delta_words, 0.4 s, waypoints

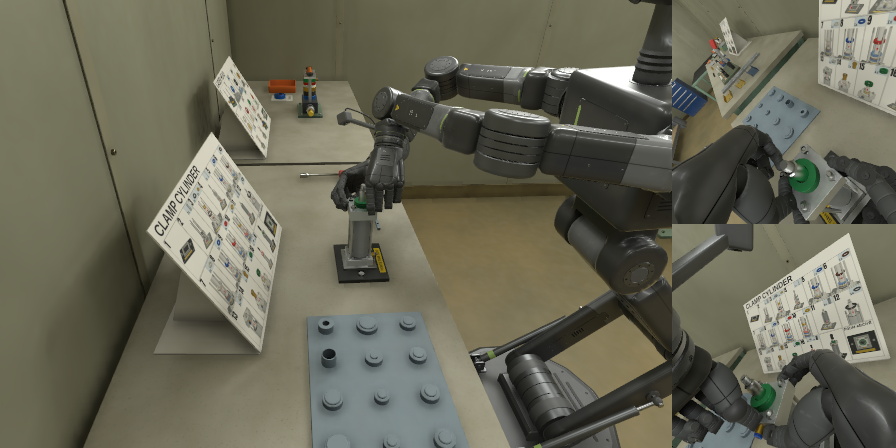R 64 468 843, 8 34 -94, -100 0 -9, 52, tips 15 12 124, 24 79 126, 7 79 125, -10 43 56, -22 42 51. L 91 464 800, 0 100 0, 20 0 98, 1, tips 18 -36 106, 19 -59 107, 6 -44 73, -10 -41 66, -21 -39 59. Base. Camera 614, 1 53 85, 100 -2 0

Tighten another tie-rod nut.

R right 1 tipaway 1 close 14t503536491i498480497m499481494r500500500l501500501 L left 1 near 2 cw 37 close 1t501492497i501507496m500500494r500500494l500500496 B501500500
